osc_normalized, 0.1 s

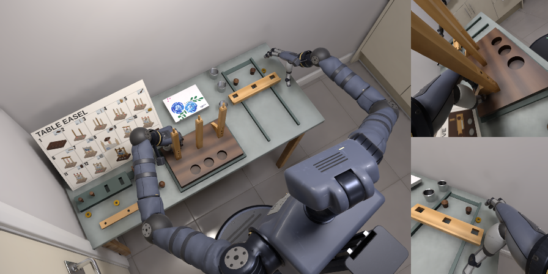R 530 -473 74, 8 40 -91, 98 -21 0, 96, tips 15 -35 107, 21 129 108, 4 129 109, -12 130 105, -30 124 84. L 559 72 61, -3 1 -100, 17 98 0, 7, tips 14 -35 124, 24 -57 126, 6 -58 125, -10 -42 56, -22 -42 51. Base. Camera 105 339 1405, 28 -27 -92, -67 -74 1

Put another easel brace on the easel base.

[0.000, 0.000, 0.000, 0.000, 0.000, 0.000, -1.00, -0.001, 0.010, 0.005, 0.000, -0.006, 0.005, 0.000, -0.006, 0.005, 0.000, -0.006, 0.005, -0.005, -0.011, 0.006, 0.000, 0.000, 0.000, 0.000, 0.000, 0.000, 1.00, -0.006, 0.038, 0.013, 0.002, -0.025, 0.006, 0.001, -0.019, 0.006, 0.000, 0.000, 0.000, 0.000, 0.000, 0.000, 0.000, 0.000, 0.000]
